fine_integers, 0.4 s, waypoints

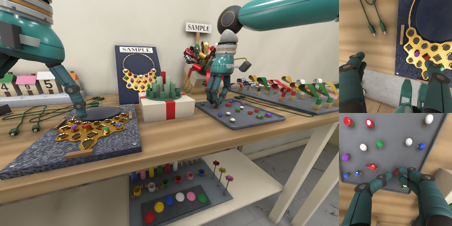R 550 -311 885, 1 0 -100, -31 95 0, 13, tips 0 -16 145, 12 14 146, -12 14 146. L 476 162 932, 0 26 -97, 2 -97 -26, 126, tips 0 75 145, 12 -74 147, -12 -74 147. Base. Head -16 23. Camera 193 -26 1010, 89 -26 -38, -28 -96 0
55006,-31102,88543,-4936,30944,18,1306,0,-1595,14520,1151,1411,14636,-1152,1431,14638,47562,16212,93221,-28827,-334,-34,12610,0,7470,14516,1152,-7407,14654,-1151,-7407,14653,0,0,0,-2808,3932

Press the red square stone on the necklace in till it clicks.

54997,-31143,87472,-4935,30946,19,2201,0,-1995,14520,1151,1911,14636,-1151,1931,14638,47529,16238,93284,-28825,-324,-47,12610,0,7514,14544,1151,-7409,14653,-1151,-7409,14653,-2,-6,-4,-2758,3932
